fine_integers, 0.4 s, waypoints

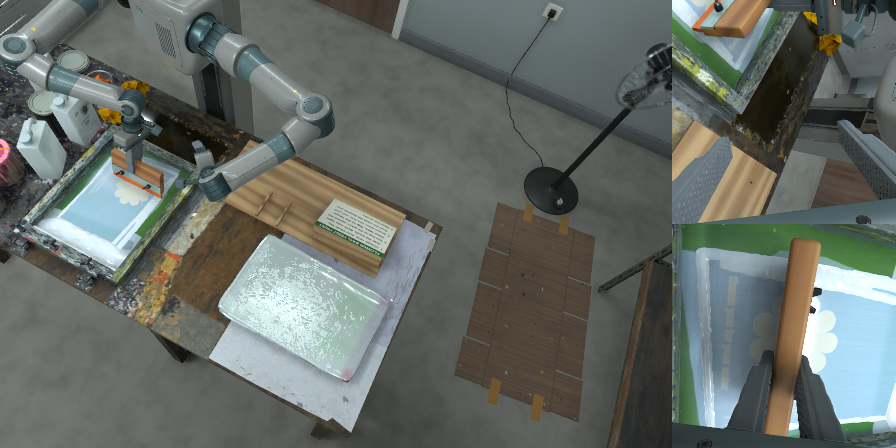R 457 154 83, 31 5 -95, 94 16 32, 22. L 363 402 246, -39 -66 -64, -32 -55 77, 110. Base. Camera 908 1150 1579, -42 -20 -88, -59 80 11
45731,15419,8321,18802,22215,3601,2184,36257,40185,24582,22023,-5985,-2800,11015,0,0,0

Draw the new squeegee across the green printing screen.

39301,14236,7153,19004,22540,2902,0,36315,40202,24562,22020,-5982,-2803,11015,0,-6,-3
